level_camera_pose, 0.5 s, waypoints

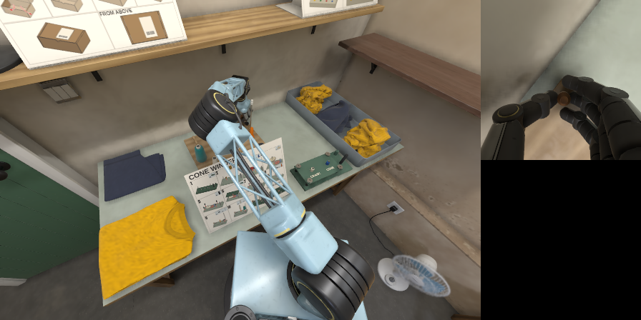R 7 764 916, 4 96 29, 89 10 -44, 15, tips 0 -16 174, 30 10 175, 0 22 179, -30 10 174. Base. Camera 1596, 0 81 59, 100 0 0
R502691479504596529589510456015t500500500i500500500m500500500r500500500 B500500500

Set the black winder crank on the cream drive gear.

R495685470502596529592510463000t500506498i500501501m500485496r500501501
